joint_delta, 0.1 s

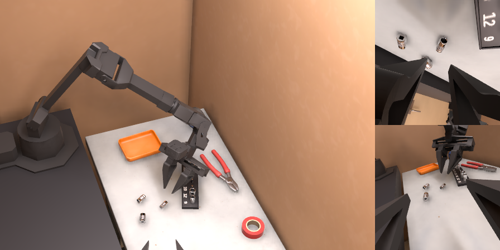R joints 61 22 137 170 63 0, 261 -40 916, 34 94 -10, 94 -33 7, 66. L joints 29 36 87 35 84 -129, 359 172 859, -58 -33 -74, 54 -84 -6, 26. Camera -40 -870 2215, 28 65 -70, 93 -36 3

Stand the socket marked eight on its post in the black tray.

L505513496496500459500
